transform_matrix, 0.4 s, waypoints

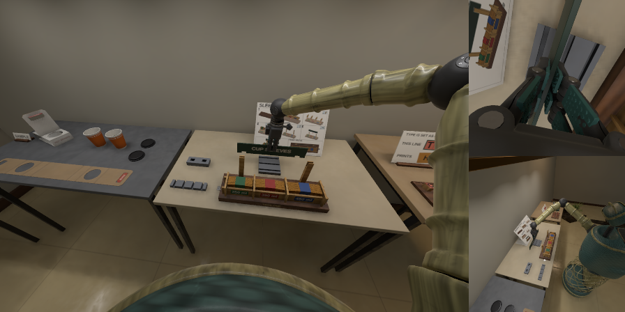R 827 -134 913, 3 0 -100, -100 3 -3, 6. Base. Camera 135 7 1445, 75 7 -66, 9 -100 0
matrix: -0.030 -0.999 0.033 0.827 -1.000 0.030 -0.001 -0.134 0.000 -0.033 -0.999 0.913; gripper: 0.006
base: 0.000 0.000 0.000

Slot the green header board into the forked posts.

matrix: -0.030 -0.997 0.077 0.713 -1.000 0.031 0.004 -0.130 -0.006 -0.076 -0.997 1.022; gripper: 0.000
